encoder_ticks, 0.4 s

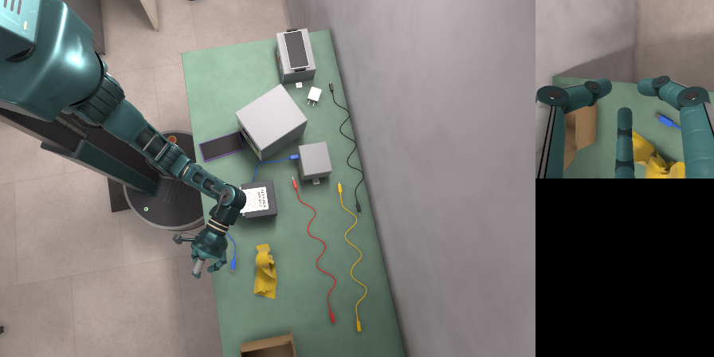R joints 17 11 107 -82 -86 -118, 416 -310 187, -12 -70 -70, 10 69 -71, 33, tips 0 -25 152, 22 12 152, -22 13 152. Torso joints 706. Base. Camera 586 -197 1253, -6 19 -98, 96 29 0
2238,2176,3269,1117,1075,706,33,0,-25,152,22,12,152,-22,13,152,706,0,0,2048

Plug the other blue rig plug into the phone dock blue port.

2152,2098,3151,1107,1144,895,34,0,-25,152,21,13,152,-21,13,152,707,0,0,2048
